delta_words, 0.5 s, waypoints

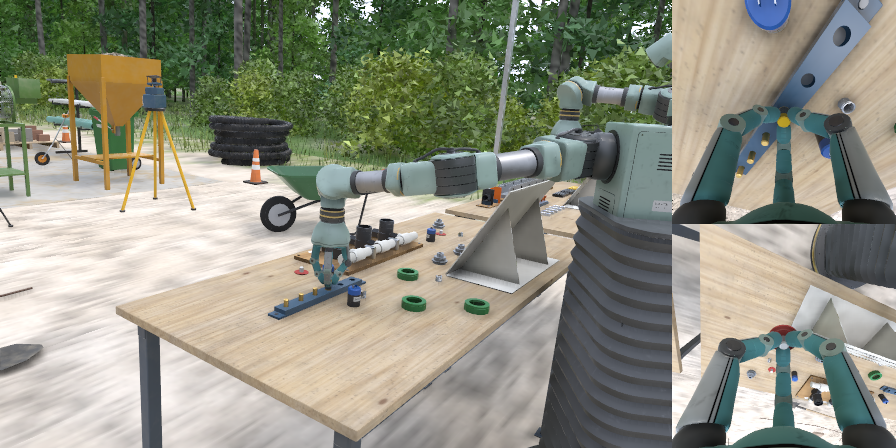R 745 192 1722, 0 100 0, -73 0 -68, 6, tips 0 -11 145, 10 5 146, -10 5 146. L 7 444 1226, 0 100 0, 91 0 42, 11, tips 0 13 146, 12 -7 146, -11 -7 146. Base. Camera 484, 1 24 97, 100 -6 0

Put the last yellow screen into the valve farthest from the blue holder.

R right 0 close 6t500510495i486493491m515490490 L right 10 up 51 away 25 tipleft 1 close 11t500493496i491505495m510506495 B500500500
